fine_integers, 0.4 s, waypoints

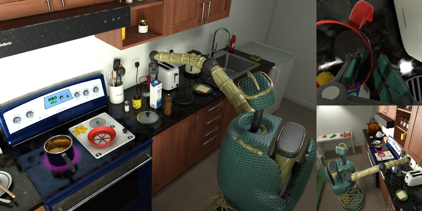R 995 -414 118, 4 3 -100, -76 -65 -5, 34. Base. Camera -121 1206 1224, 45 -69 -57, -83 -56 2
99507,-41444,11776,-28083,13012,-295,3359,0,0,0

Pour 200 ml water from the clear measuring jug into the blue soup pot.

99479,-41426,11811,-28083,13008,-294,0,-3,0,-3
